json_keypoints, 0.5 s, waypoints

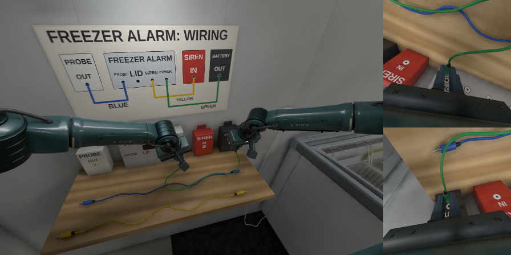R 551 -309 65, 42 1 -91, -1 100 1, 11. L 547 -68 64, 41 -23 -89, -1 97 -25, 11. Base. Camera 116 -20 495, 81 -19 -56, -22 -97 0
{"right": {"points": [500.1, -309.8, 174.0, 550.8, -324.4, 65.1, 550.6, -293.3, 65.3]}, "left": {"points": [498.4, -41.4, 170.5, 546.9, -53.5, 60.4, 547.4, -83.3, 68.2]}, "base": [0.0, 0.0, 0.000]}

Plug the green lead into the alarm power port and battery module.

{"right": {"points": [512.1, -312.1, 174.2, 562.2, -320.9, 65.0, 562.0, -300.5, 65.2]}, "left": {"points": [509.0, -35.3, 170.4, 557.6, -52.7, 61.6, 557.9, -72.2, 66.7]}}
